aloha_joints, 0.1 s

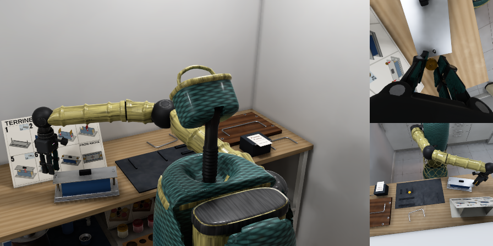R joints 104 -14 82 60 108 87 -157, 733 383 132, 0 0 -100, -76 65 0, 25. Torso joints 592. Base. Camera -885 509 1073, 82 -38 -43, -41 -91 1
[1.822, -0.240, 1.423, 1.045, 1.885, 1.518, -2.747, 0.22, 0.592, 0.000, 0.000, 0.000]

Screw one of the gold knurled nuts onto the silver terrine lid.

[1.823, -0.234, 1.423, 1.057, 1.885, 1.516, -2.742, 0.00, 0.592, 0.000, 0.000, 0.000]
